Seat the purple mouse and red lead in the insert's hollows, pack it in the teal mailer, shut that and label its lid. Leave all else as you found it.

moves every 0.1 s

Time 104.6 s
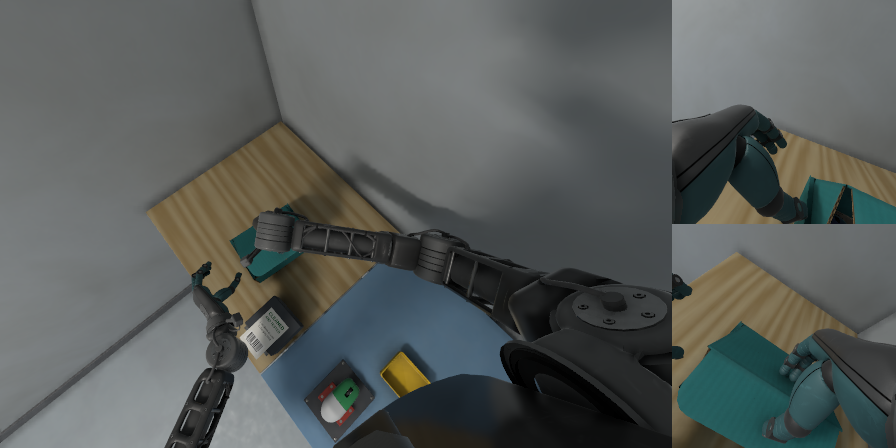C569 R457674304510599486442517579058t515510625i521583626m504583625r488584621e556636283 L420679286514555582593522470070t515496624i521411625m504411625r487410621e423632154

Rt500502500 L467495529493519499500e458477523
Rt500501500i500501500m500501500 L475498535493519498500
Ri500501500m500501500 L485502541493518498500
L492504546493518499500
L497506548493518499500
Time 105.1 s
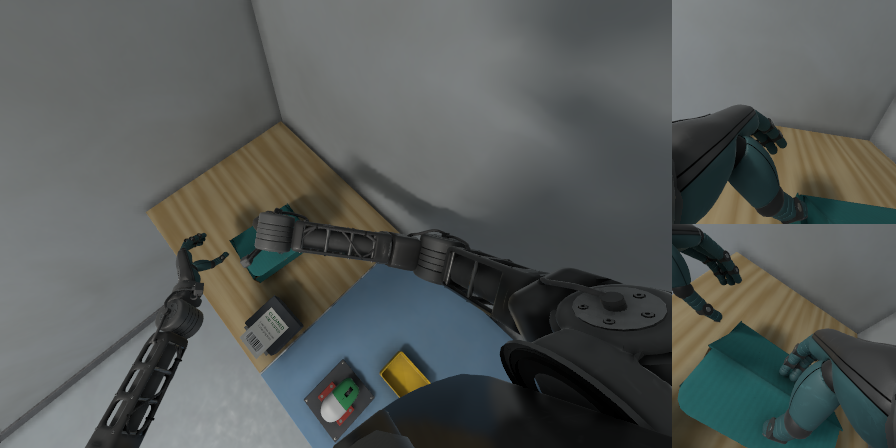C569 R457674304510599486442517579058t515510624i521583626m504584625r488584621e556636283 L412680306540564566578514439070t515496624i521411625m504411625r487410621e405623172

L498506548493517499500
L498506547493517499500
L499506547493517499500
L501507545494515499500
L505511542494514499500
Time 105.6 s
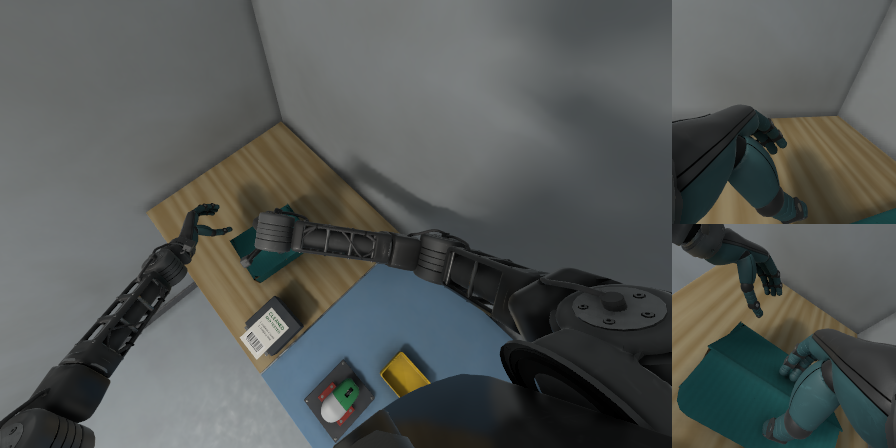C569 R456674304510599486442517579058t515510624i521583626m504584625r488584621e556636283 L413685329558569543556505417070t515496624i521411625m504411625r487410621e400607208

Rt501501500 L514517537495512500500
L523522532496509501500
L527525522497505500500
L522520512498502500500
L514514506
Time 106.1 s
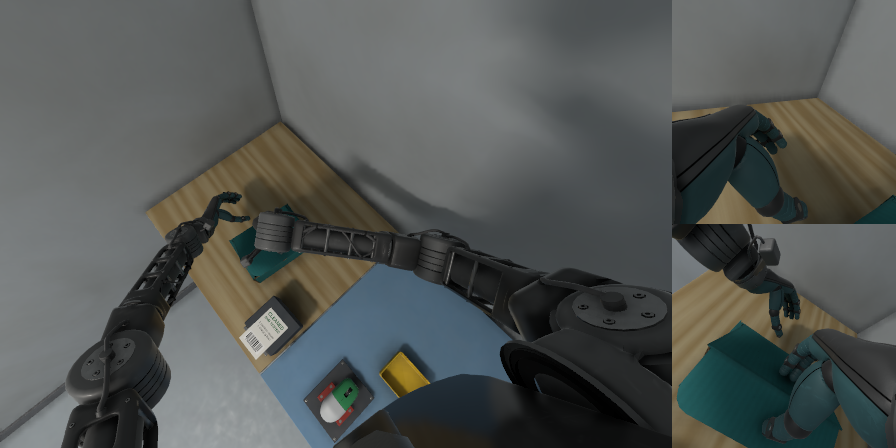C569 R457674304510599486442517579058t516510624i521583626m504584625r488584621e556636283 L424694341563570532545500411070t515496624i521411625m504411625r487410621e421609232

Rt500501500 L511513504500500501500
Rt500501500 L513512504e548516516
L513509502500501500500e522508507
L511506497e485500492
L504503493e468497485
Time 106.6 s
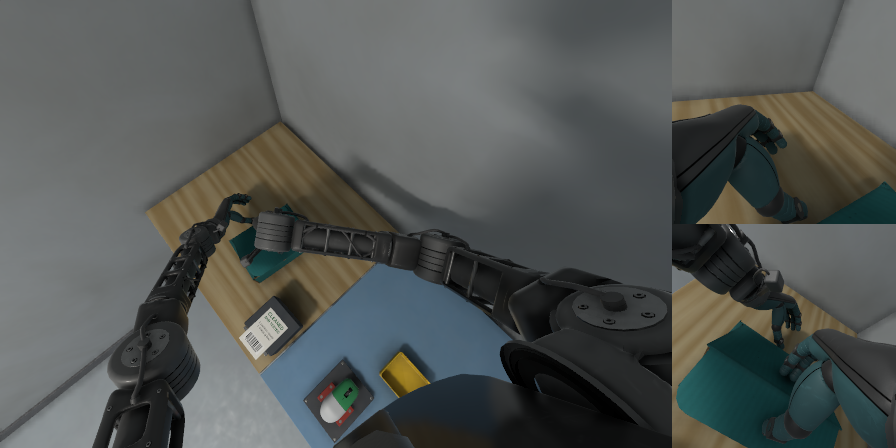C569 R457674304510599486442517579058t515510624i521583626m504584625r488584621e556636283 L430699341563571532545500410070t515496624i521411625m504411625r487410621e431613235

Rt499501500 L504500495e481498489
Le494499496
hold
hold
hold
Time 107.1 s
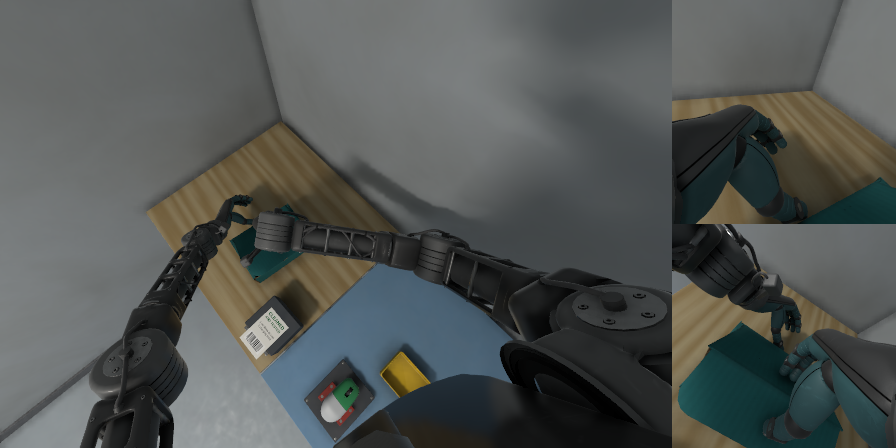C569 R457674304510599486442517579058t515511624i521583626m504584625r488584621e556636283 L431699341563571532545500410070t515496624i521411625m504411625r487410621e426613233

hold
R500503500504500503500
R500505501508500506500
R501508501512500508500
R500510501513500509500t500501500
